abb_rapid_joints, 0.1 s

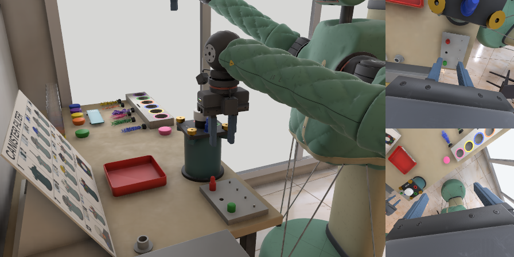R joints 127 41 -89 107 -55 105 -104, 608 -121 459, 0 0 -100, -9 -100 0, 110. L joints 99 75 -83 134 103 -99 -17, 529 349 167, 0 -1 -100, -98 -22 0, 36. Torso joints 466. Base. Camera 674 1056 481, -10 -92 -37, -99 11 -1
T_ROB_R: MoveAbsJ [127.1,40.6,-88.5,106.7,-55.2,104.8,-103.8], vmax, fine, tool0;
T_ROB_R: g_MoveTo 110.0;
T_ROB_L: MoveAbsJ [99.0,75.0,-83.0,133.7,102.5,-99.2,-17.3], vmax, fine, tool0;
T_ROB_L: g_MoveTo 35.5;
Set_torso [466.3];
Set_base [0.0,0.0,0.0];

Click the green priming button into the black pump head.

T_ROB_R: MoveAbsJ [127.0,40.6,-88.5,106.7,-55.2,104.8,-103.9], vmax, fine, tool0;
T_ROB_L: MoveAbsJ [95.1,81.3,-84.2,134.0,97.9,-96.9,-23.9], vmax, fine, tool0;
Set_base [0.0,-0.1,0.0];
